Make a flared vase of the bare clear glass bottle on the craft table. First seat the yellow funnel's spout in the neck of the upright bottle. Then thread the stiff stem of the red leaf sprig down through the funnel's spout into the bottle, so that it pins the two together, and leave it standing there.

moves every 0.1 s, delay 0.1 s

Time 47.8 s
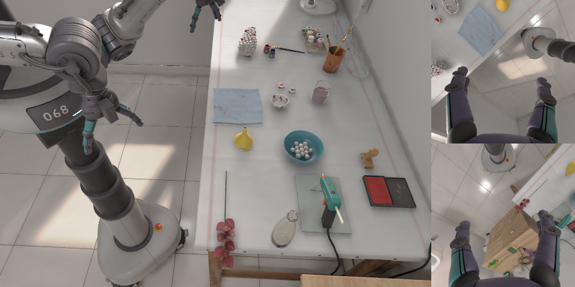C552 R456597332500600500573500568083t500450596i508549597m492549597e401546324 L492613450500600500427500432083t500550596i508451597m492451597e483554398

hold
R500502500 L500501500
R500506500e500507500 L500506500e500507500
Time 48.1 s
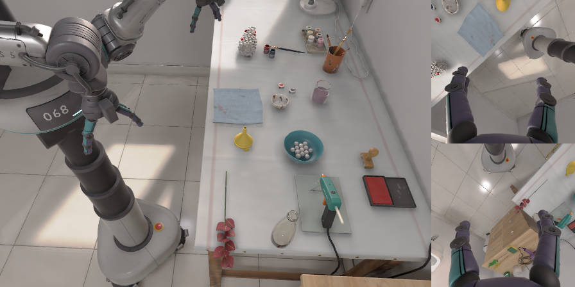C552 R456597332500600500573500568083t500450596i508549597m492549597e401546324 L492613450500600500427500432083t500550596i508451597m492451597e483554398

R500513500e500514500 L500513500e500514500
R499519500e500519500 L500519500e500519500
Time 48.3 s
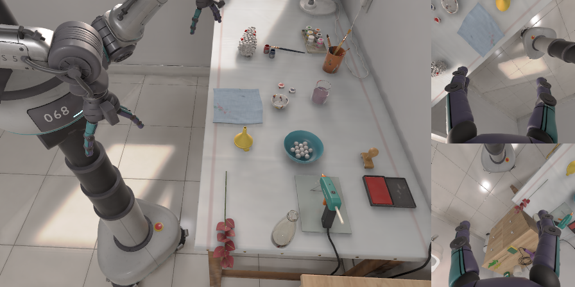C552 R456599332500600500573500568083t500450596i508549597m492549597e401547323 L492615450500600500427500432083t500550596i508451597m492451597e483555398

R499524500e500521500 L500524500e501521501
R500525500e500522500 L499526500e501522501
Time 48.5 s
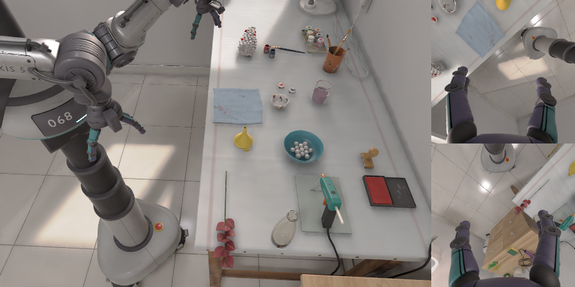C552 R456602332500600500573500568083t500450596i508549597m492549597e401551323 L492619450500600500427500432083t500550596i508451597m492451597e483559398

R500523500e501522500 L499523500e500522500
R500522500e500522500 L500522500e500522500
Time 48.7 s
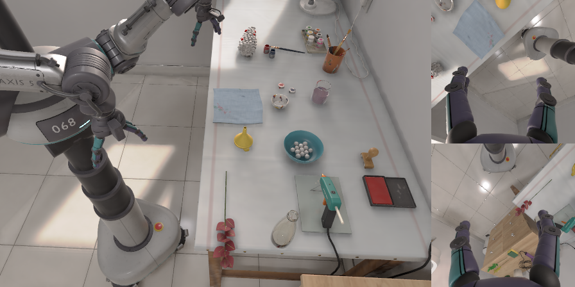C552 R456608332500600500573500568083t500450596i508549597m492549597e401556323 L492624450500600500427500432083t500550596i508451597m492451597e483564398

R500521500e500522500 L500521500e500522500
R500521500e500521500 L500521500e500521500
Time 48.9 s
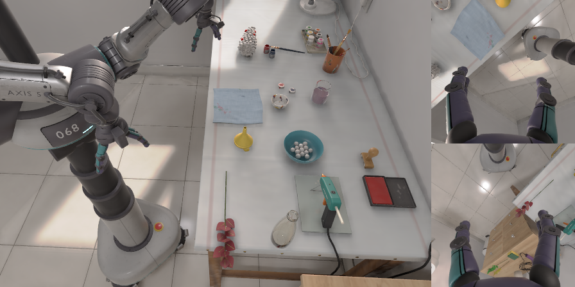C552 R456614332500600500573500568083t500450596i508549597m492549597e401560323 L492630450500600500427500432083t500550596i508451597m492451597e483569398

R500521500e500521500 L500520500e500521500
R499520500e500521500 L499520500e500521500
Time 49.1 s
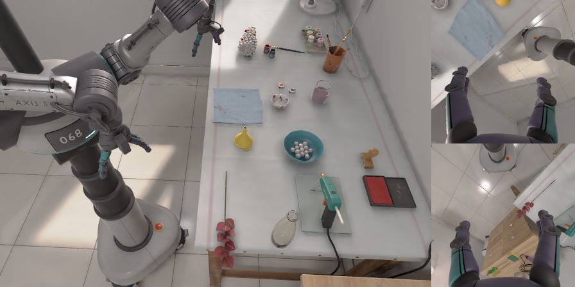C552 R456618332500600500573500568083t500450596i508549597m492549597e401565323 L492635450500600500427500432083t500550596i508451597m492451597e483573398

R499520500e500521500 L499521500e500521500
R500520500e500521500 L500521500e500521500
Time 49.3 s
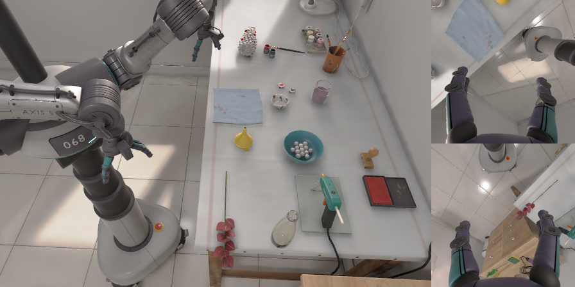C552 R456623332500600500573500568083t500450596i508549597m492549597e401569323 L492639450500600500427500432083t500550596i508451597m492451597e483578398

R500521500e500521500 L500520500e500521500
R500521500e500521500 L500520500e500521500
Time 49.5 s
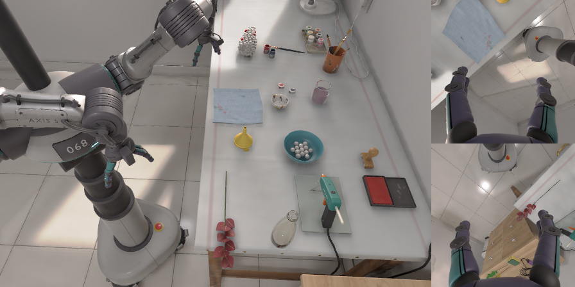C552 R456627332500600500573500568083t500450596i508549597m492549597e401574323 L492644450500600500427500432083t500550596i508451597m492451597e483582398

R500518500e499521500 L500518500e499520500
R500513500e499519501 L500513500e498519499
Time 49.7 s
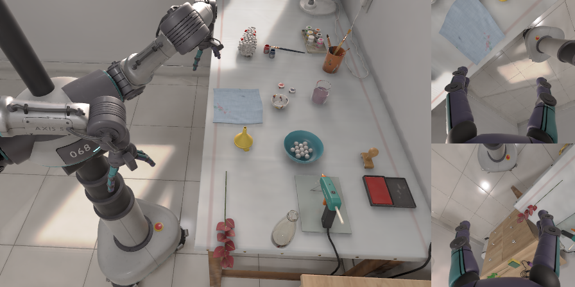C552 R456632332500600500573500568083t500450596i508549597m492549597e401578323 L492648450500600500427500432083t500550596i508451597m492451597e483587398

Re499511500 L500506500e499511499
R499501500
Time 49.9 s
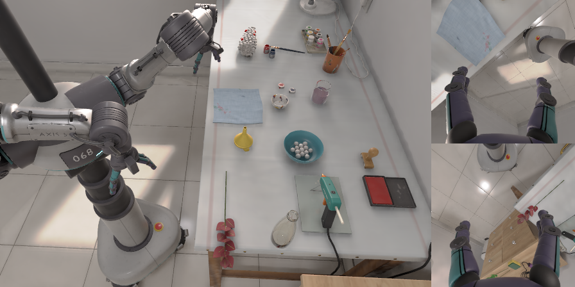C552 R456634332500600500573500568083t500450596i508549597m492549597e401583324 L492651450500600500427500432083t500550596i508451597m492451597e483591398

hold
hold
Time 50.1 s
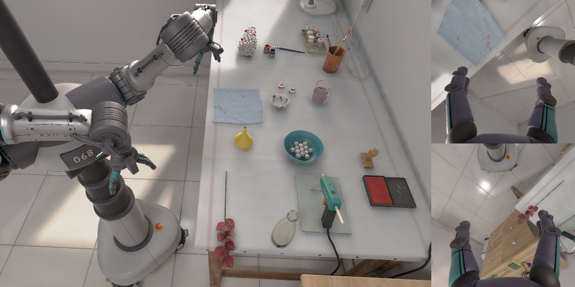C552 R456634332500600500573500568083t500450596i508549597m492549597e401584323 L492651450500600500427500432083t500550596i508451597m492451597e483592398

hold
L504504495495499494500t500499500i500501500m500501500
L510509488489498488500t500495500i500505500m500505500
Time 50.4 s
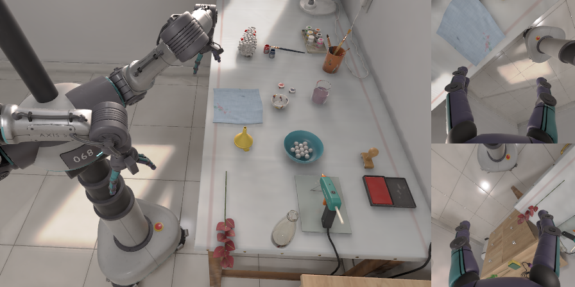C552 R456634332500600500573500568083t500450596i508549597m492549597e401583323 L492651450500600500427500432083t500550596i508451597m492451597e483591398

L518514480482497480500t500492500i500508500m500508500
L524520474476496473500t500490500i500510500m500510500e487489529
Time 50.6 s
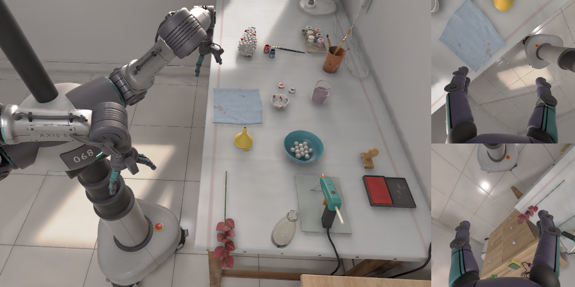C552 R456634332500600500573500568083t500450596i508549597m492549597e401583323 L494653448509599493428501431083t500548596i508453597m492453597e481590400

L524524473474495470500t500490500i500510500m500510500e498501533
L521528475474495471500t500491500i500511500m500511500e512515533
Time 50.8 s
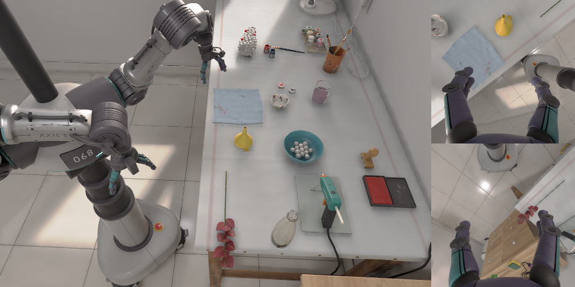C552 R456634332500600500573500568083t500450596i508549597m492549597e401583323 L500657442528593477430503429072t500542596i508459597m492459597e478587406

L516534482477496473500t500493500i500511500m500511500e521529538
L511539489479496475500t500495500i500511500m500511500e523542542
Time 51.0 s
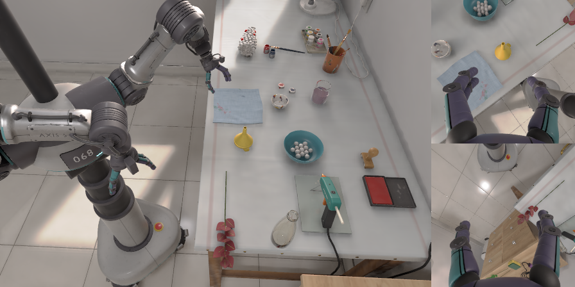C552 R456634332500600500573500568083t500450596i508549597m492549597e401583323 L505662436548579461433504425060t500536596i508465597m492465597e480590413

L508541492480496477500t500495500i500504500m500504500e520553543
L507541493480496477500t500494500i500504500m500504500e512559544
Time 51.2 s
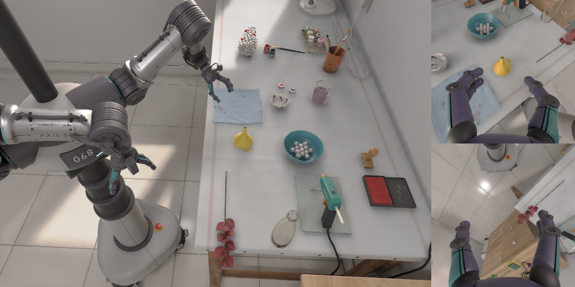C552 R456634332500600500573500568083t500450596i508549597m492549597e401583323 L508670433562562452436504423050t500533596i508471597m492471597e485598422

L506542493481496478500t500497500i500501500m500501500e503564542
L505540493482496479500t500493499i500510498m500510498e494565537
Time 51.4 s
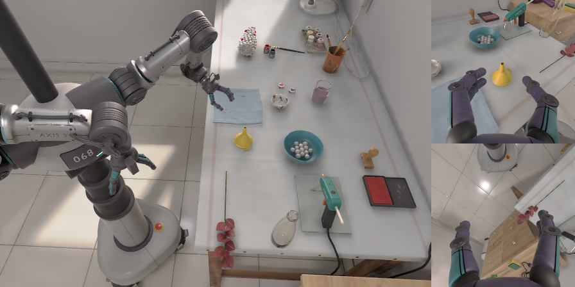C552 R456634332500600500573500568083t500450596i508549597m492549597e401583323 L510679432572543446439503421045t500530596i508473597m492473597e488611431

L504532494485497483500t500502500i500501500m500501500e491553526
L503522495490498488500t500500499
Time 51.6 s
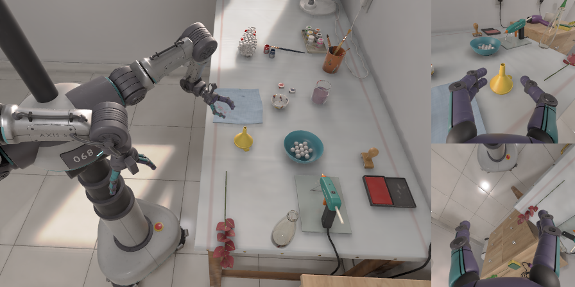C552 R456634332500600500573500568083t500450596i508549597m492549597e401583323 L511687430579523444442502419041t500528596i508476597m492476597e487625439

L501511498495499494500t500497499i500499500m500499500
Lt500497500i500499500m500499500
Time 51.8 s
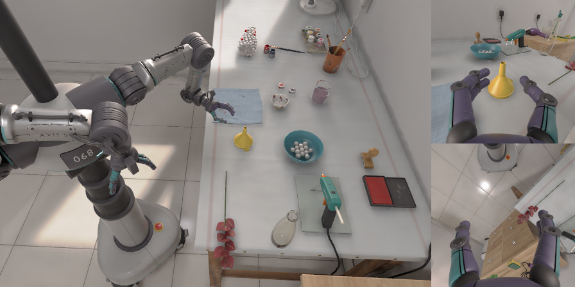C552 R456634332500600500573500568083t500450596i508549597m492549597e401583323 L512691429581513443443501418038t500527596i508478597m492478597e485633443

hold
L500500500
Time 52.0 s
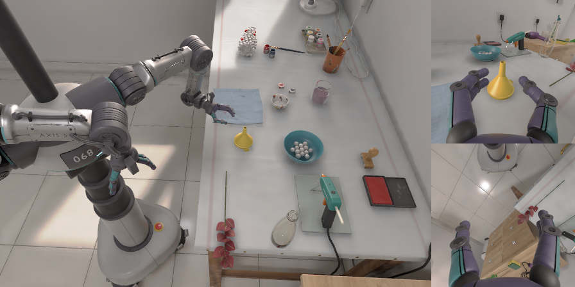C552 R456634332500600500573500568083t500450596i508549597m492549597e401583323 L512693429582508444443500418037t500525596i508476597m492476597e484635444

L501501500t500498500i500502500m500502500
L504503498t500495500i500504500m500504500
L508506494t500490498i500508499m500508499
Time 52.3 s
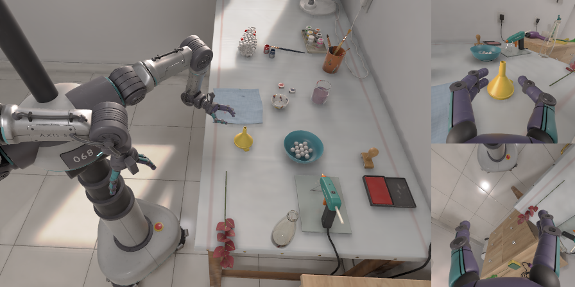C552 R456634332500600500573500568083t500450596i508549597m492549597e401583323 L512693429582509444443500418037t500525596i508476597m492476597e484635444

L513510490t500499500i500501500m500501500
L518513488t500497500i500502500m500502500
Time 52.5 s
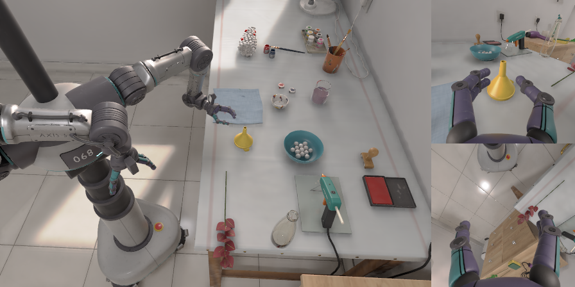C552 R456634332500600500573500568083t500450596i508549597m492549597e401583323 L513694428582509444443500418032t500522596i508479597m492479597e484636444

L519512487t500502501i500499501m500499501
L517509488
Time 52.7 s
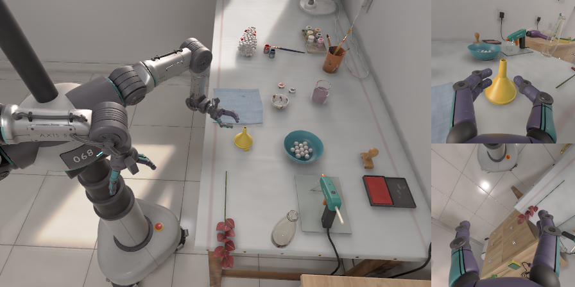C552 R456634332500600500573500568083t500450596i508549597m492549597e401583323 L518697425582509443443500418028t500520596i508481597m492481597e484638444

L514507490t500501500
L512505492
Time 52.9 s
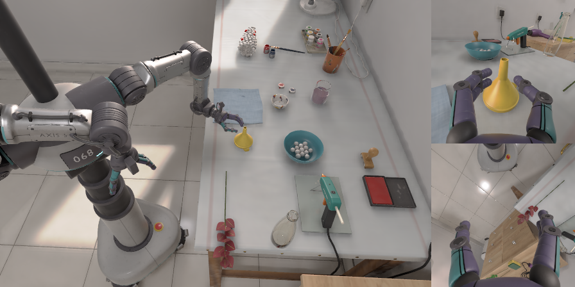C552 R456634332500600500573500568083t500450596i508549597m492549597e401583323 L521699423582508443443500418028t500520596i508480597m492480597e483640444

L508503494
L505501496
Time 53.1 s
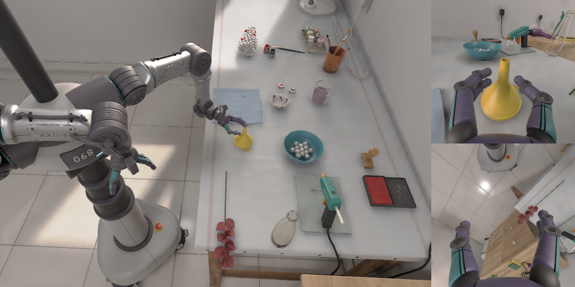C552 R456634332500600500573500568083t500450596i508549597m492549597e401583323 L524700421582508444443500418028t500520596i508480597m492480597e483641444

L503500498
L501500499
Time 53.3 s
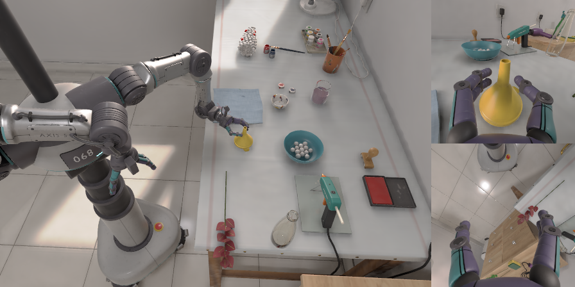C552 R456634332500600500573500568083t500450596i508549597m492549597e401583323 L525701420582509444443500418028t500520596i508480597m492480597e483642444

hold
hold
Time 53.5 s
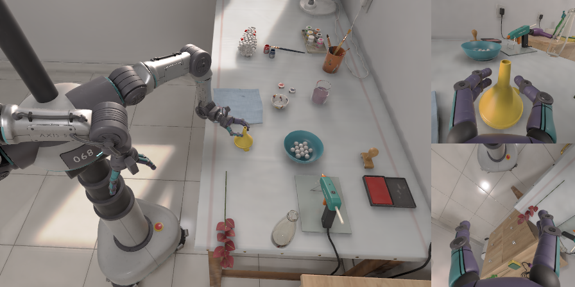C552 R456634332500600500573500568083t500450596i508549597m492549597e401583323 L526701420582509444443500418029t500520596i508480597m492480597e483642444

Lt500499500i500503499m500503499
Lt500495500i500506499m500506499
L499500501
Lt500495500i500505500m500505500
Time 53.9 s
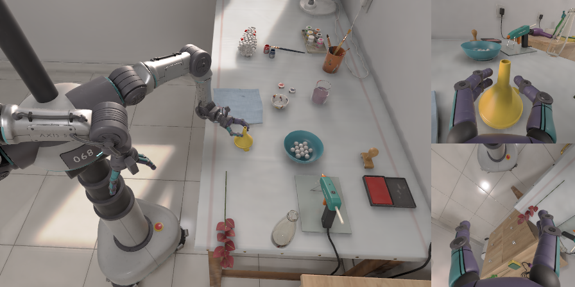C552 R456634332500600500573500568083t500450596i508549597m492549597e401583323 L526701420582509444443500418025t500519596i508483597m492483597e483642444

Lt500495500i500504500m500504500
Lt500495500i500504500m500504500
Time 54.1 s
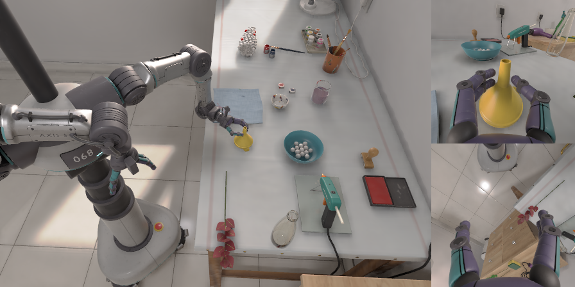C552 R456634332500600500573500568083t500450596i508549597m492549597e401583323 L526701420582509444443500418018t500516596i508486596m492486596e483642444

Lt500501500i500505500m500503500
Lt500499500i500501500m500501500
Lt500494498i500503499m500503499
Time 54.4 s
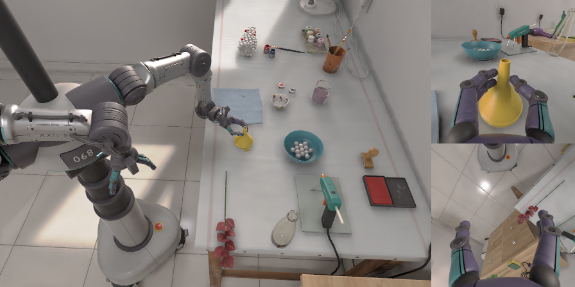C552 R456634332500600500573500568083t500450596i508549597m492549597e401583323 L525701420582509444443500418015t500514596i508488597m492487597e483642444

Lt500488496i500504498m500506498
Lt500487495i500507497m500508497
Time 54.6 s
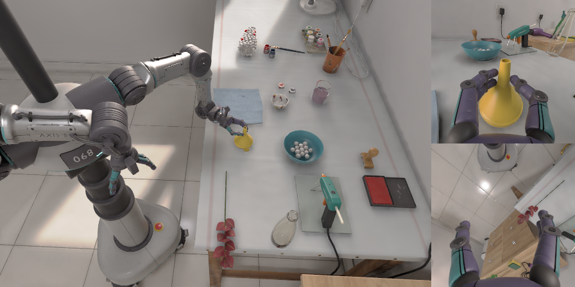C552 R456634332500600500573500568083t500450596i508549597m492549597e401583323 L525701420582509444443500418015t500514596i508488597m492487597e483642444

Li500508497m500509497
Li500509497m500510497
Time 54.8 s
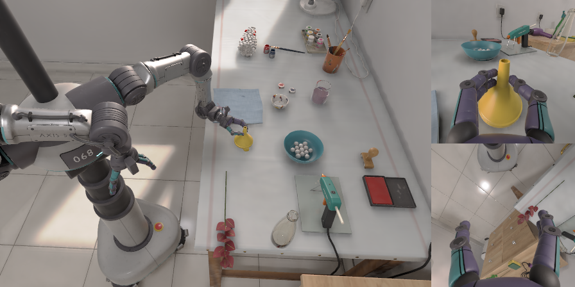C552 R456634332500600500573500568083t500450596i508549597m492549597e401583323 L525701420582509444443500418013t500512596i508488597m492487597e483642444

hold
L500499500
L500494500
L500488498499500501500
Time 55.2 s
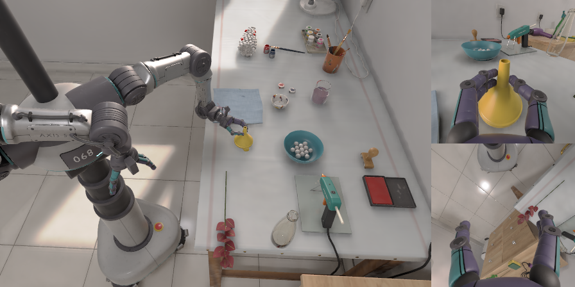C552 R456634332500600500573500568083t500450596i508549597m492549597e401583323 L526701420582509444443500418013t500512596i508488597m492488597e483642444

L502479493494500504500
L504471486487501509500e512472489
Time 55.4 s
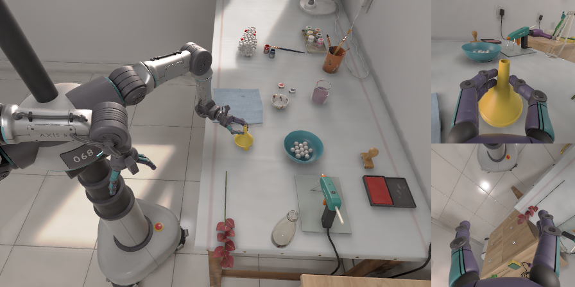C552 R456634332500600500573500568083t500450596i508549597m492549597e401583323 L525699420582509443443500418013t500512596i508488597m492488597e484639444

L506467475478503515500e512468485
L508465466471504520500e511469482
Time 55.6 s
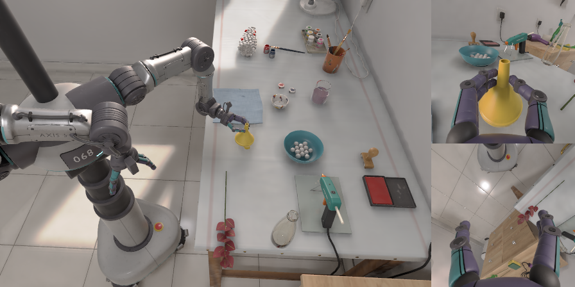C552 R456634332500600500573500568083t500450596i508549597m492549597e401584323 L526693417581509442443489418013t500512596i508488597m492488597e486633442

L509466463467504523500e508471483
L509468462467504525500e506475483
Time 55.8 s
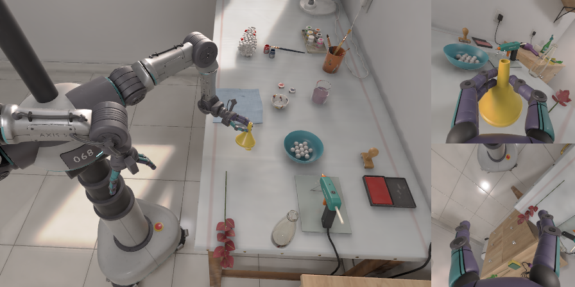C552 R456634332500600500573500568083t500450596i508549597m492549597e401583323 L528687412579508439444471423013t500512596i508488597m492488597e488627438

L509470462467505526500e505476482
L509472462468505527500
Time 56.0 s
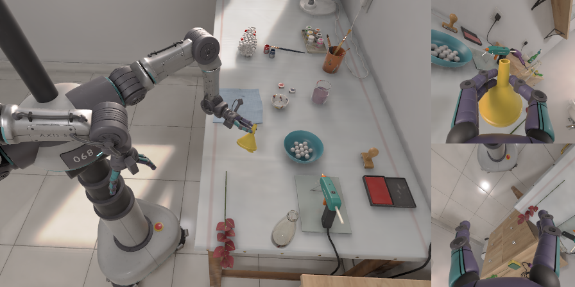C552 R456634332500600500573500568083t500450596i508549597m492549597e401583323 L530680404576506435449444435013t500512596i508488597m492488597e490621434

L509475462469506528500e502484486
L509477462469506529500e502488488
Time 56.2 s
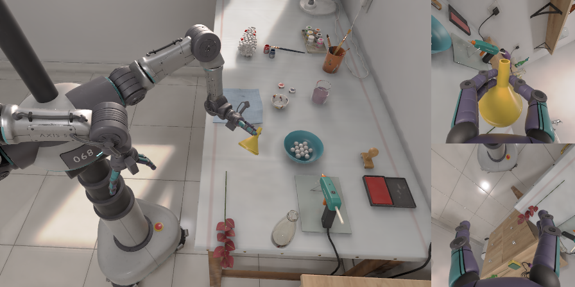C552 R456634332500600500573500568083t500450596i508549597m492549597e401583323 L532674396573504431460421453013t500512596i508488597m492488597e490617431

L509479462470506530500
L509481463471507530500
